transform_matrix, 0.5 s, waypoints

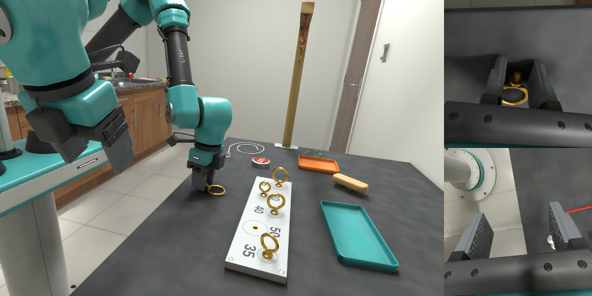R 520 -226 198, 0 39 -92, 100 0 0, 72. L 571 84 19, -10 2 -99, 21 98 0, 30. Camera 773 -498 331, -24 91 -33, 96 28 6
right matrix: 0.006 1.000 -0.003 0.520 0.920 -0.004 0.393 -0.226 0.393 -0.005 -0.920 0.198; gripper: 0.072
left matrix: -0.973 0.208 -0.104 0.571 0.207 0.978 0.020 0.084 0.106 -0.002 -0.994 0.019; gripper: 0.030

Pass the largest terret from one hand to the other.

left matrix: -0.973 0.209 -0.102 0.571 0.208 0.978 0.020 0.084 0.104 -0.002 -0.995 0.015; gripper: 0.000
